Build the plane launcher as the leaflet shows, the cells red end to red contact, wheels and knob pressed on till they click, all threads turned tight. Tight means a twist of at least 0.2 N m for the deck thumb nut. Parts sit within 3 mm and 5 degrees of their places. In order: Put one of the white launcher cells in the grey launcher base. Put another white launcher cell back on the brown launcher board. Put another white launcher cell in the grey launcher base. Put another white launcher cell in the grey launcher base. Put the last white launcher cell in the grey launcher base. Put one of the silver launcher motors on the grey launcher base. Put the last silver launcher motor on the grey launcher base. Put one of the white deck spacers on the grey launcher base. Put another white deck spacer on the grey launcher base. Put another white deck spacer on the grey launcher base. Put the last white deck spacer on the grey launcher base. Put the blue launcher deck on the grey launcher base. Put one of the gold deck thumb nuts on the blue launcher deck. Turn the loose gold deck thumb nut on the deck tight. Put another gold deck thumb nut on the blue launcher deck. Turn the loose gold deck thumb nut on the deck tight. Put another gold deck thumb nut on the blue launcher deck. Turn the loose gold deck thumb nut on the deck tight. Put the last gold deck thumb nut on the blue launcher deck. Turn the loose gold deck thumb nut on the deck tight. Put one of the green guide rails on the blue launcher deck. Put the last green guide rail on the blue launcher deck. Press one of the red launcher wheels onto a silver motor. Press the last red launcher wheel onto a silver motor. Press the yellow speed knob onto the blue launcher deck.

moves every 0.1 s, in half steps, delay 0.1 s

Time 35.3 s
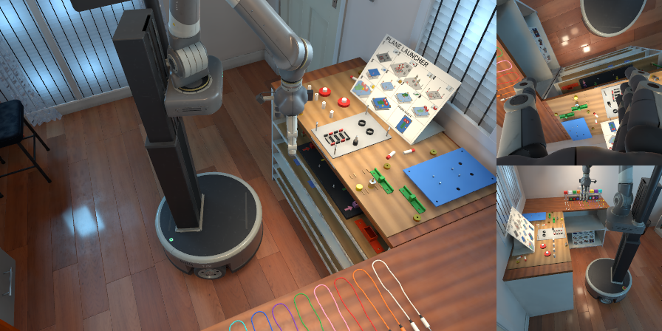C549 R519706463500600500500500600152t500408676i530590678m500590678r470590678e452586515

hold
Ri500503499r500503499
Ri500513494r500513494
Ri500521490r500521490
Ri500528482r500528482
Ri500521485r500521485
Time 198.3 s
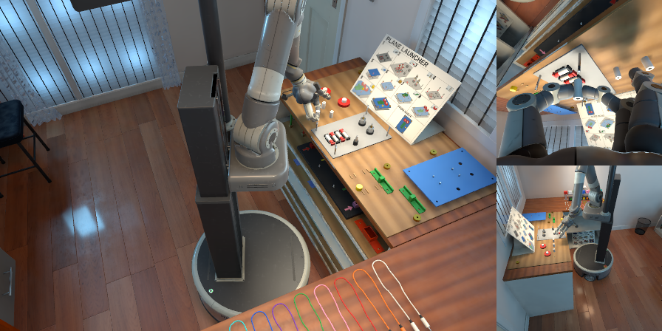C549 R559763543547587486528500596010t500480657i530595676m500513660r470607671e518618501

R504502499
hold
hold
hold
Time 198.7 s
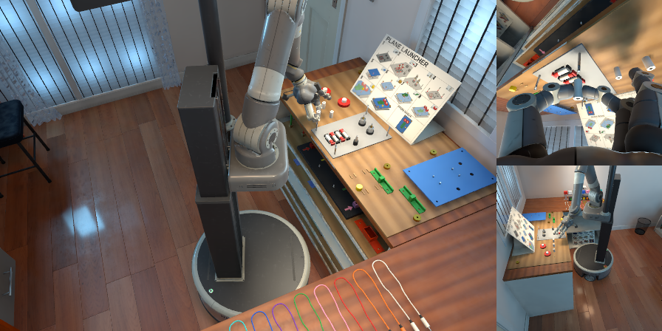C549 R560763543547587486528500596010t500480657i530595676m500513660r470607671e518619501

Rt500504499i500506497r500502499
hold
Rr500502499
Ri500506497
Ri500506497
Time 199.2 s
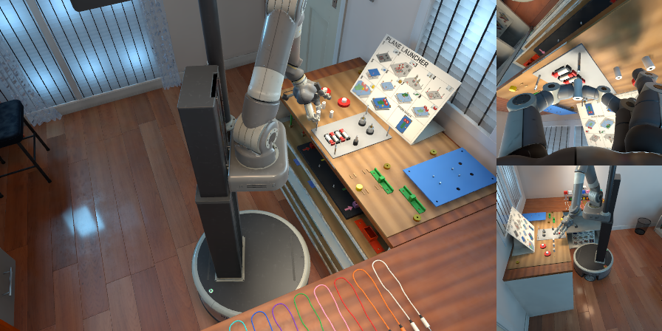C549 R560763543547587486528500596010t500480658i530601673m500513660r470608670e518619501

Rr500502499
Ri500505497
Ri500505497r500502499
hold
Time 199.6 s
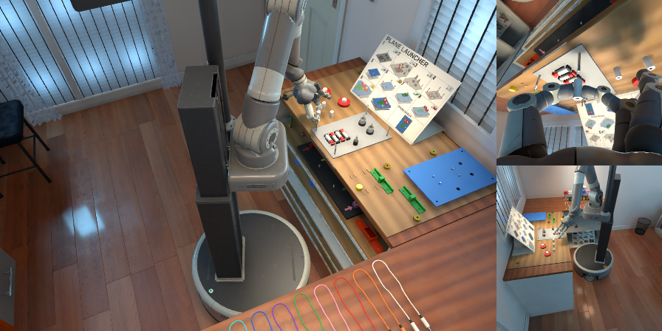C549 R560763543547587486528500596010t500480658i530607670m500513660r470610669e518619501

hold
R500514500503500500500
R502528499
R502530499503500500500
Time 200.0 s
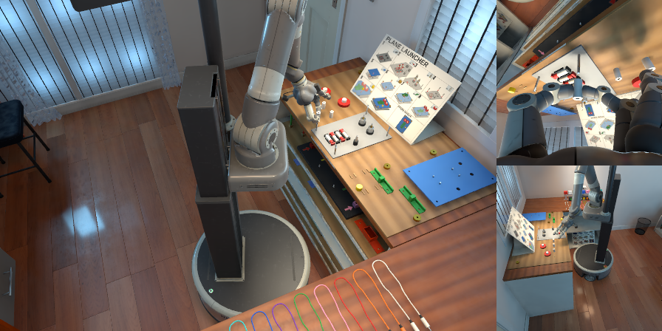C549 R560765543547587487528499596010t500480658i530610668m500513660r470611668e518619502

R500526500
R499518498
R499512498
hold
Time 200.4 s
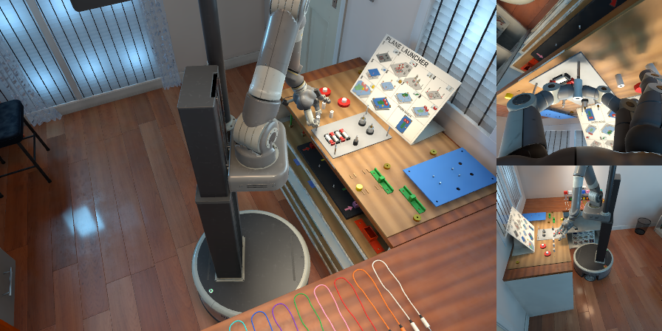C549 R560770543547587488528498596010t500480658i530610668m500513660r470612668e521622506

R500500500
hold
hold
R500522500
R500542500
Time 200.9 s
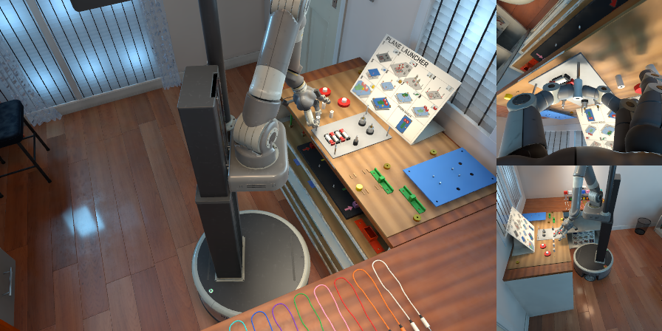C549 R560771543547587488528498596010t500480658i530610668m500513660r470612668e521622506

R500548500
R500542500
R500528500
R500514500
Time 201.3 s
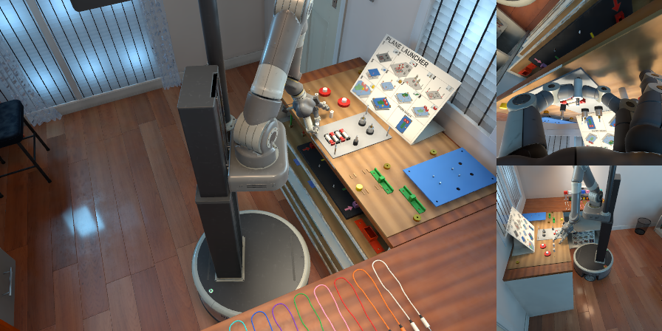C549 R560781543547587488528499596010t500480658i530610668m500513660r470612668e524628514

R499506498
Ri500505496r500502498
hold
Ri500505496r500503498
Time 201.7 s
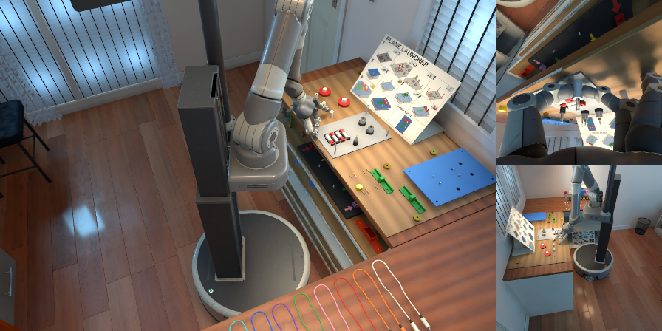C549 R560782543547587488528498596010t500480658i530612666m500513660r470612667e525629516

Rt500503499i500503498m500494497r500503498
R502502499t500501500i500499501m500498499r500500501
Rt500499500i500497502m500501500r500497502
Rt500498500m500502500r500498501
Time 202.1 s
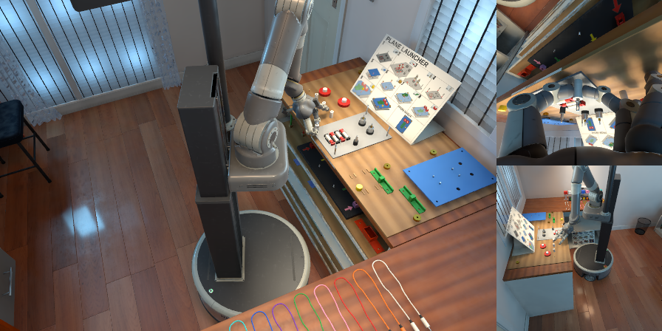C549 R560782543547587488528498596010t500480658i530615664m500514660r470614666e525629516

R500496500t500496500m500503500r500499501
R500480500t500495500m500504500
R501458502t500492500i500505497m500510500r500506496
R501440507501494502500t500496500i500507495r500507494
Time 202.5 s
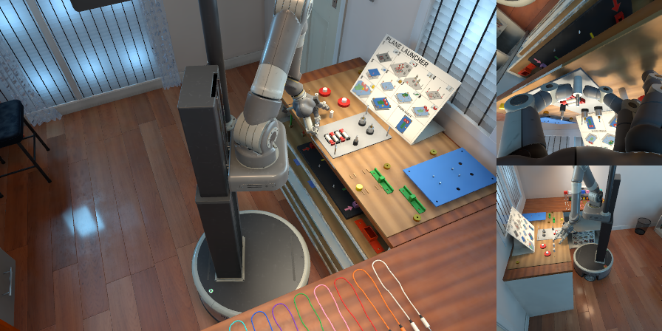C549 R560779543547587488528498596018t500476658i530613666m500517660r470613667e524628514

R503432521501486504500i500508495m500506500r500505496
R508448549502468514500i500507494r500505496
R511470575503450521500i500505496r500505496
R515490585502446524500i500502498r500505496
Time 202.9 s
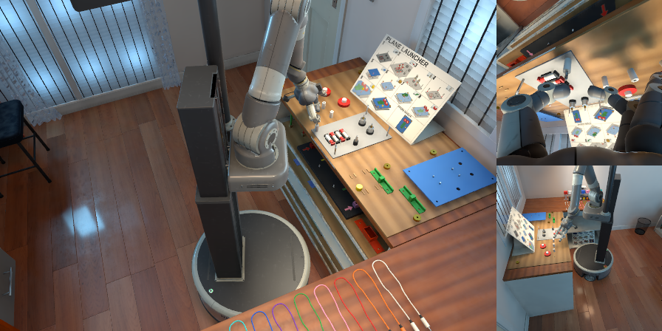C549 R561767551542591498509498600029t500473658i530622659m500525660r470617664e521620503

R512504585501446523500r500505496
R511510580498448523500i500505496r500505495
R511512577497450521500e591544496
R513512576497452521500i500503497r500504496e597556496
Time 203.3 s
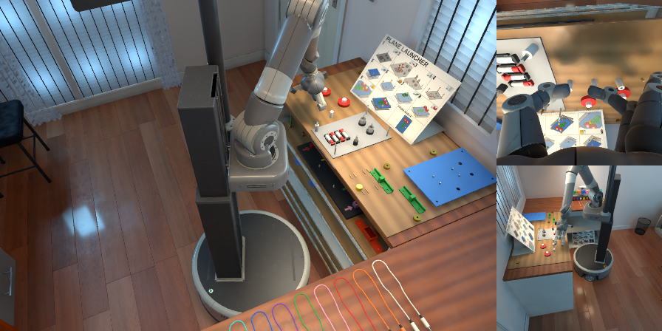C549 R563767570524597510469498595029t500473658i530623659m500525660r470621660e533624500

R514512578494452521500e592568506
R511512580491450521500
R511516580489450518500
R511520577489452515500
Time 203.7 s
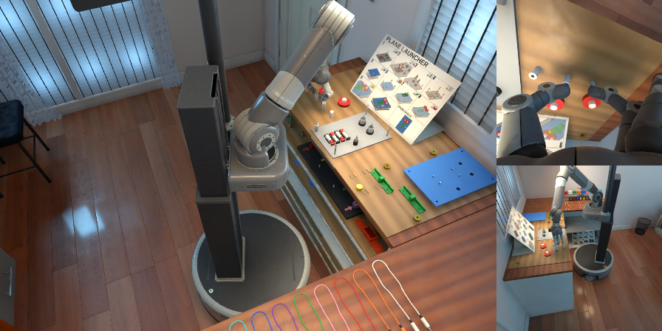C549 R565770587505599509437496577029t500473658i530625657m500525660r470621660e552638502

R507522560492464512500r500505496
R506524534495480507500
R505518515498492501500
R502512506r500501499
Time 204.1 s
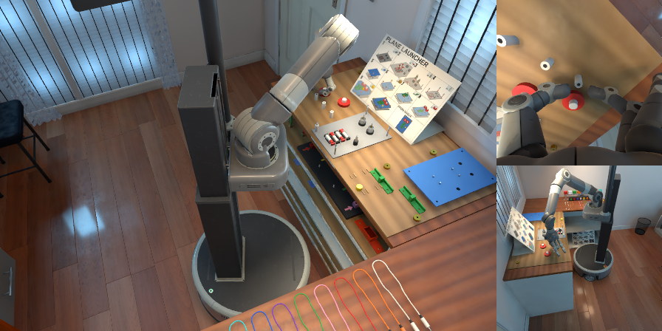C549 R566775598496600502421495561029t500473658i530625657m500525660r470624657e560654512

hold
hold
hold
R499512498502498499500
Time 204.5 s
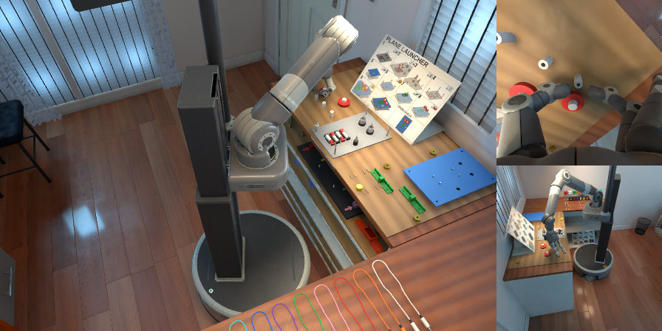C549 R566776599496600503421495561029t500473658i530625657m500525660r470625657e560656513

R497526500
R497528500
R500522500
R500514500
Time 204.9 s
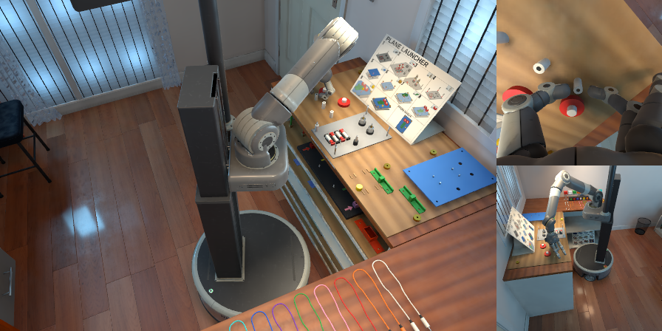C549 R566781599497600503420496560029t500473658i530625657m500525660r470625657e560657514

R500508500
hold
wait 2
Rt500505500m500495500
hold
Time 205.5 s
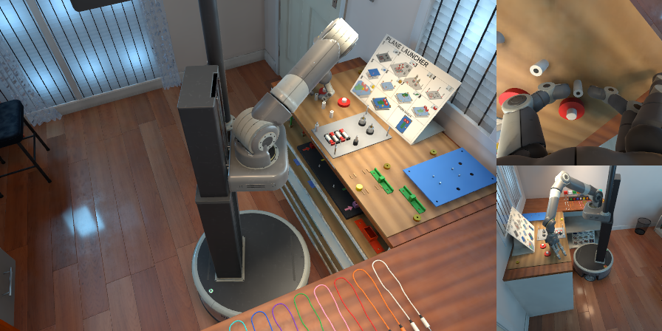C549 R566782599497600503420496560029t500473658i530625657m500525660r470625657e561659514

hold
Rt500504500m500495500
Rm500495500
Rt500503500m500495500
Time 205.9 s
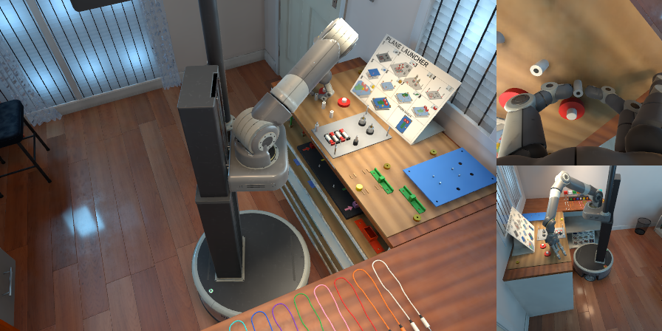C549 R566782599497600503420496560019t500477658i530625657m500520660r470625657e561659514

Rt500503500m500495500
Rt500504500m500495500
Rt500500499m500499499
Rt500501498i500496503m500496497r500497503
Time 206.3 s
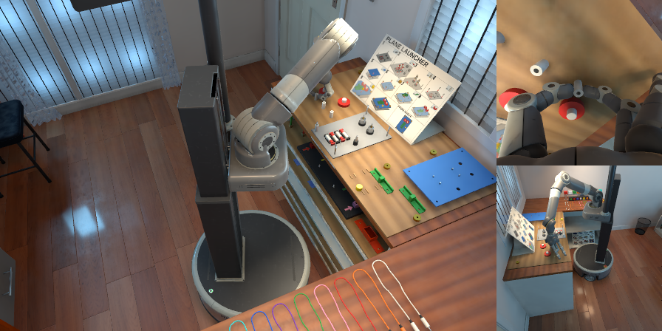C549 R566782599497600503420496560012t500480658i530625657m500515660r470625657e561659514

Rt500503497i500493506m500494496r500493506
Ri500493506m500493496r500493506
Rt500505498i500492506m500493497r500492506
Ri500492506r500492506
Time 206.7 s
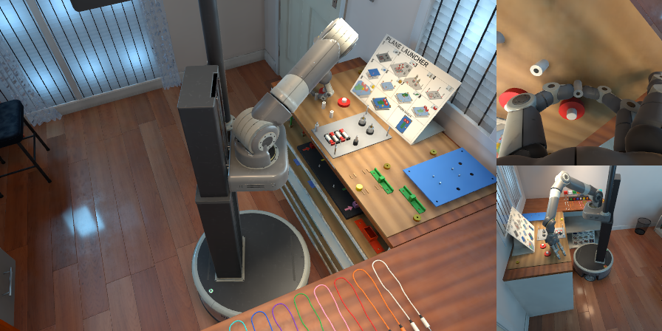C549 R566782599497600503420496560011t500480657i530619661m500514659r470620661e561659514

R502490499i500492506r500492506
R505472496i500492505r500492505
R520458486500502500500i500492505r500492505
R546456468500504500500i500492505r500492505
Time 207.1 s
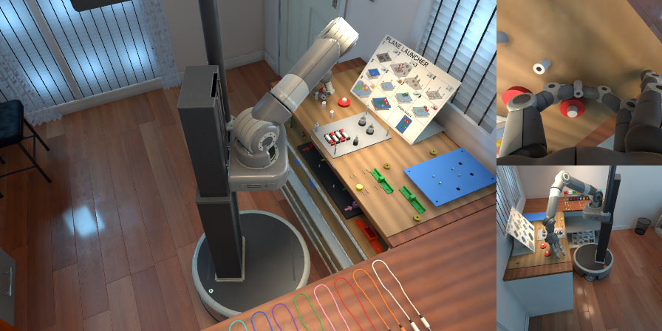C549 R567780598497600503420496560010t500480657i530610668m500514659r470611668e560657513

R570456453500506500500i500492505r500492505
R584458441500508500500i500492505r500493504
R590460439501508502500
R593462436498508501500
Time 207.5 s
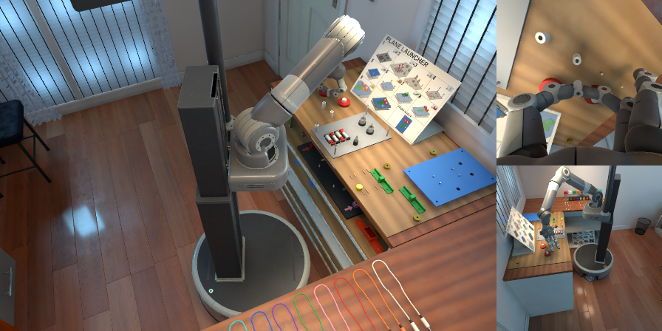C549 R581770589498600504423496564010t500481657i530601674m500514659r470601674e563651503

R594462438498508501500i500499500r500498501e520494449
R593464439500508500500e519498452
R590470439500508500500e515498459
R581476447500508500500i500498500r500498500e512502468
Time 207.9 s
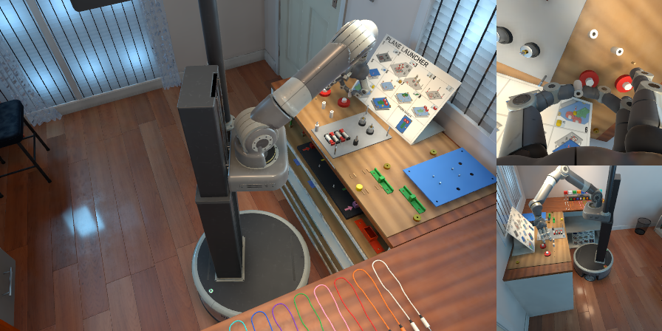C549 R602761575497600504427495568010t500481657i530597675m500514659r470599675e567649491

R566488460499506498500e512506480
R545500472499504498500i500497501r500498500e511510491
R526508488r500498501
R511510498
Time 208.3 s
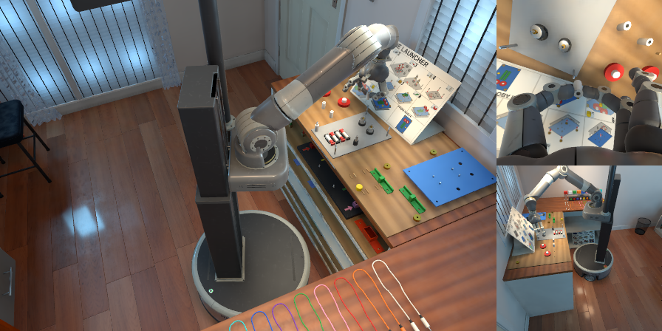C549 R616758566497600504430495572010t500481657i530595676m500514659r470596675e570650486

R503508503
R500506503
R501504502
R501504502
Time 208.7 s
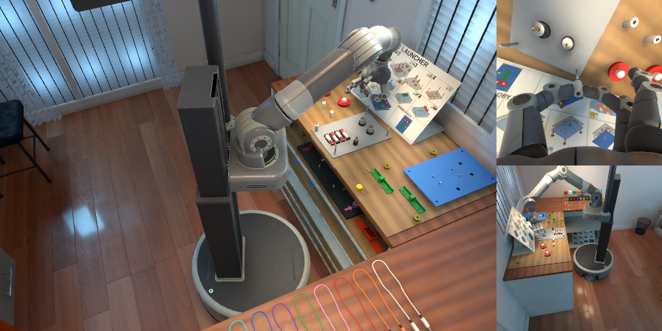C549 R618760566497600504430495572010t500481657i530594676m500514659r470595676e571652486

R500504503
R500502503500502500500
hold
R500500500500500500500
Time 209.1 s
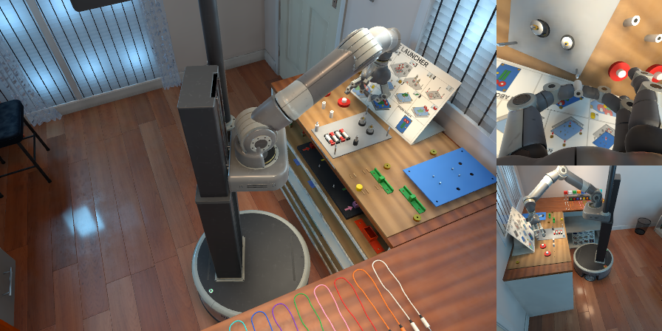C549 R618761566497600504431495572010t500481657i530594676m500514659r470595676e571652487

hold
hold
R502514499
R502528499
R500532500500500503500
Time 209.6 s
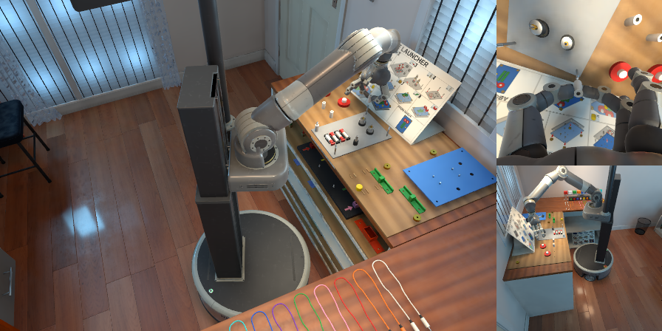C549 R618763566497600504431495572010t500481657i530594676m500514659r470595676e571653487

R500528500
R499520498
R502512499
hold
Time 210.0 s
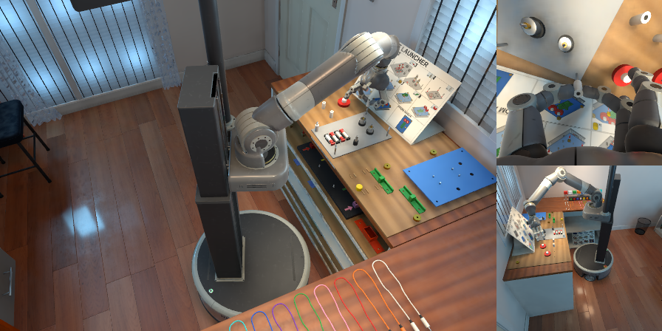C549 R618769566496600504431494572010t500481657i530594676m500514659r470595676e573656488

hold
hold
hold
R499522498
R500542500
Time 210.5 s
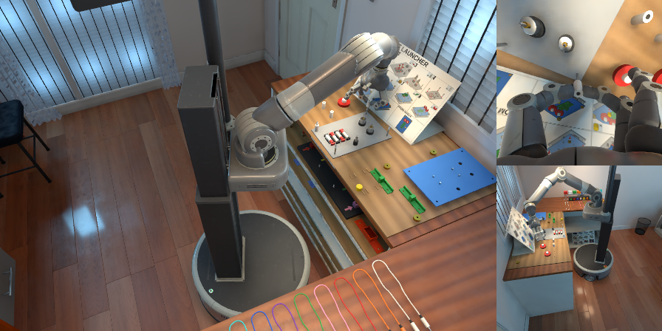C549 R618769566496600504431495572010t500481657i530594676m500514659r470595676e573657488

R500548500
R500540500
R499528498
R500516500
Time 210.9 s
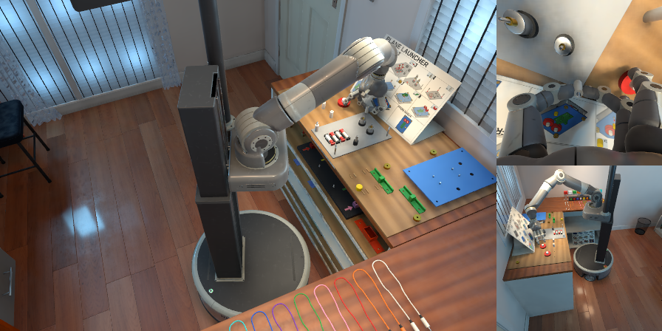C549 R618779566496600504431494572010t500481657i530594676m500514659r470595676e575662490

R500506500
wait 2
R500502500t500503499m500495498
Rt500501500m500498500
Rt500499500m500501500
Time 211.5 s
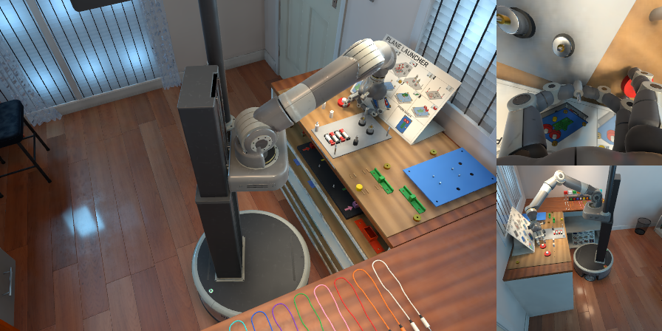C549 R618781566496600504431495572010t500481657i530594676m500514659r470595676e576663490

R500496500t500498500m500502500
R500476500t500496500m500503500
R496454501t500495500m500504500
R478438505500498500500t500492500i500514493m500509500r500515492
R455436515500496500500t500495500i500517491r500520489
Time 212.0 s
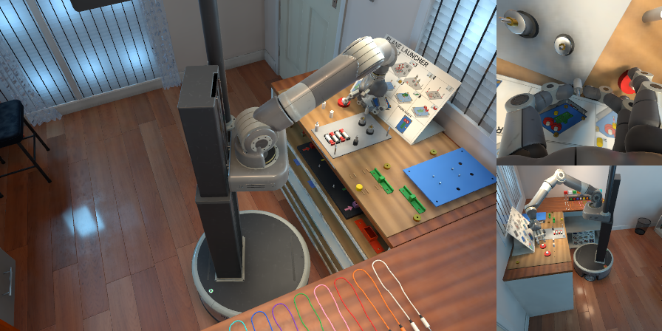C549 R618776566496600504431495572016t500477657i530594676m500517660r470595676e574660489

R418456528500492500500i500517490r500520488e472456501
R392484537499490498500i500516489r500516489e472464511
R383508539497488500500i500514490r500512491
R385518538498488501500i500511492r500508493
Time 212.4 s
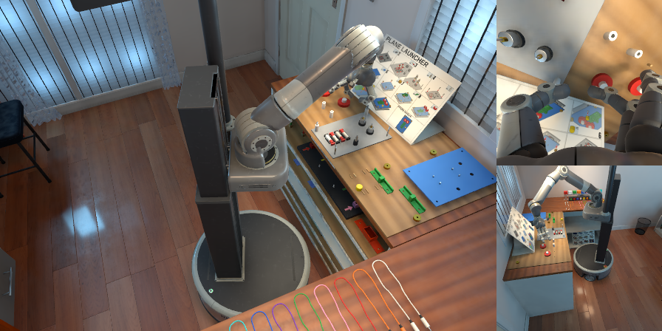C549 R601766572497600504427495568029t500472657i530613666m500525660r470616664e568650490

R392524537500490500500i500506495r500504496
R405524534500490500500r500503497
R431526524i500501499
R462526514500496503500i500503497
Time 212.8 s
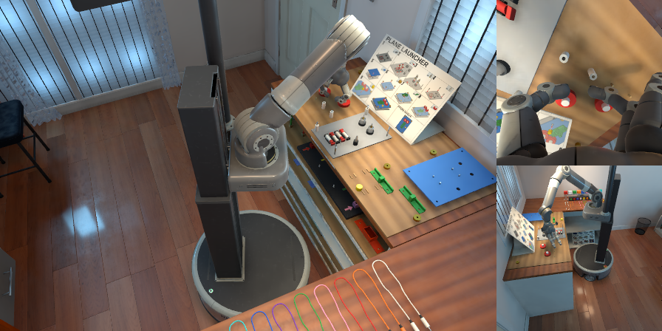C549 R578771580497600503422496562029t500472657i530623659m500525660r470620661e563647498

R485520507r500505496
R497512505
hold
Rr500501499
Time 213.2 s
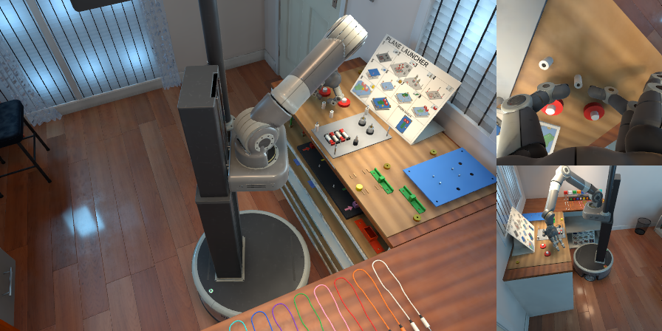C549 R572776582496600502421495561030t500472657i530622659m500525660r470624658e563649501

R502500499
hold
R500502500
R500512500502500499500
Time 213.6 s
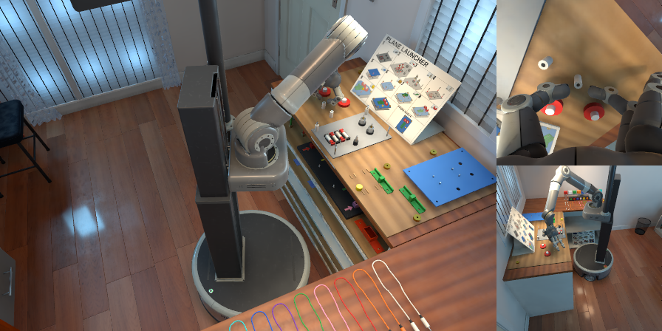C549 R573776582496600503421495561030t500472657i530622659m500525660r470625656e563650501

R500524500
R500528500
R500522500
R500514500
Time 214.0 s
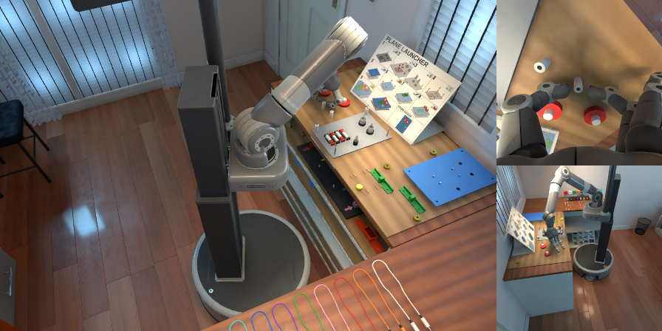C549 R573780582496600503421495561030t500472657i530622659m500525660r470625656e564652502

R500508500
hold
hold
hold
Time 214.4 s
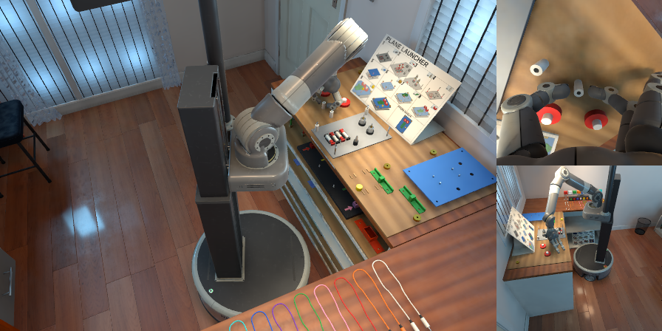C549 R573783582497600503421495561030t500472657i530622659m500525660r470625656e564653503

Rt500505500i500502498m500495500
hold
hold
Rt500503500i500503497m500495500
Rt500503500m500495500
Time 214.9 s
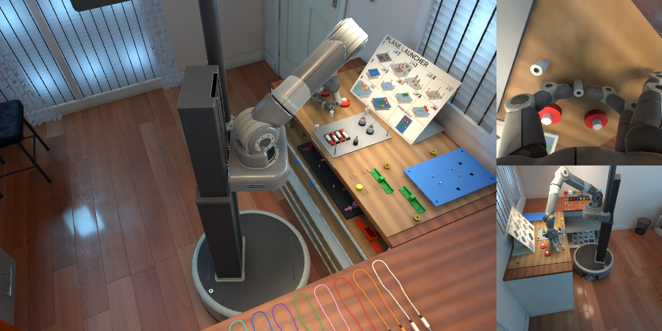C549 R573783582497600503421495561021t500476657i530621660m500521660r470625656e564653503

hold
Rt500503500m500495500
Rt500504500m500495500
hold
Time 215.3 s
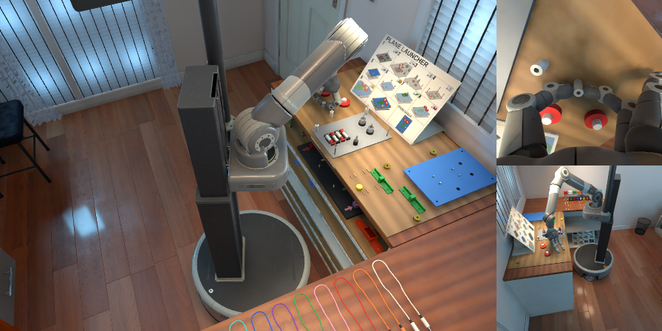C549 R573783582497600503421495561013t500479658i530621660m500515660r470625656e564653503

Rt500500499m500499499r500499501
Rt500501498i500501499m500496497r500496504
Rt500503497i500496503m500493495r500493506
Ri500493506m500493496r500492507
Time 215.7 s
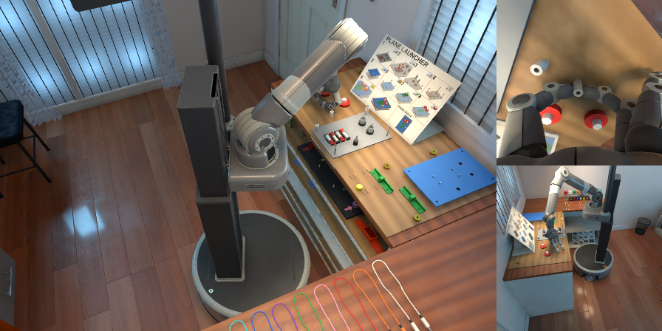C549 R573783582497600503421495561012t500479657i530620661m500514660r470624658e564653503

Rt500505498i500493506m500493497r500490508
R500490497t500504499i500495504r500492506
R500470497i500495503r500493505
R500454479
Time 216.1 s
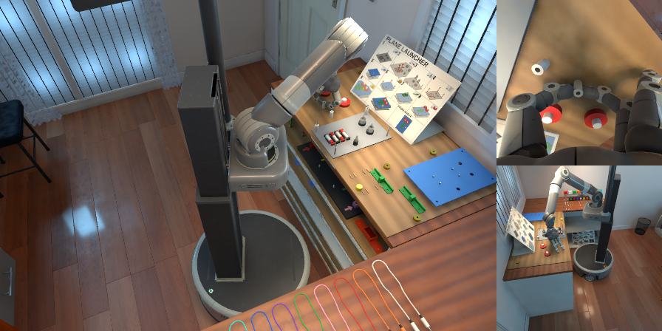C549 R573781582497600503421495561010t500480657i530611668m500514659r470612667e564652503

R500448445500498500500
R500450413500496500500i500495503r500497502
R498458396500496500500i500493504r500497502
R498466386498496501500
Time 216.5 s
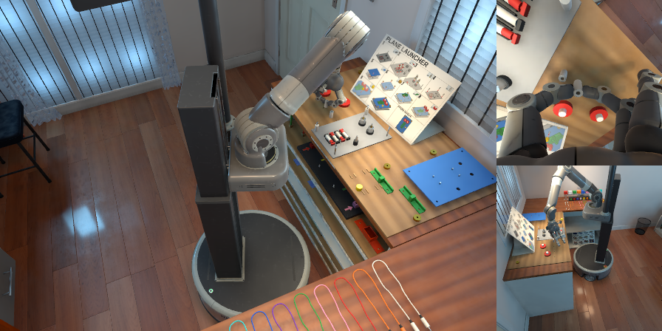C549 R573770568497600504419496559010t500480657i530607671m500514659r470609670e561642492

R498470384498496501500e473450410
R499474382498496501500i500496502e469454411
R499476379498496501500e458456414
R499476382498494501500e452458420
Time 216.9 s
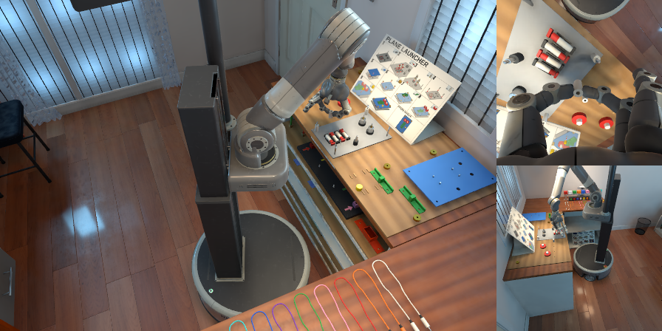C549 R572763542497600504418496556010t500480657i530601674m500514659r470607671e554629472

R498476384i500497501
R499480391498496501500e433460449
R499486398498496501500e433466462
R499492416498496501500i500497501r500499500
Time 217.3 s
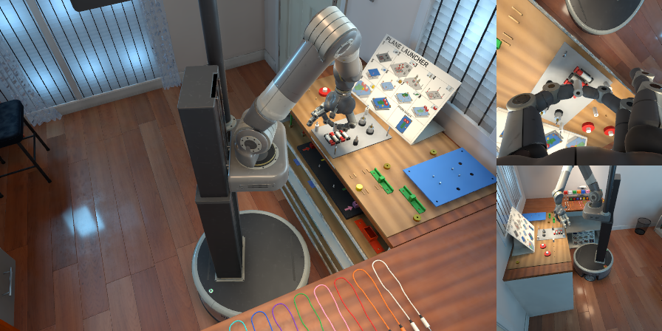C549 R572759517497600504415496553010t500480657i530597675m500514659r470607671e541620456

R500504442
R502510469r500499501
R503510492r500496502
R501510502
